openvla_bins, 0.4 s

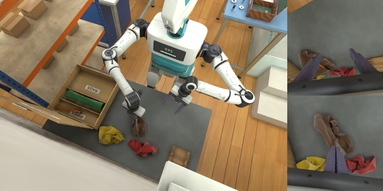R -56 137 1085, 0 46 89, 83 50 -26, 3. L 172 79 1103, -33 56 76, 79 60 -10, 90. Base. Camera 1983, -2 -41 -91

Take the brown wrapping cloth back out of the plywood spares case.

111 142 137 125 141 154 2 121 125 129 125 139 140 179 128 128 128
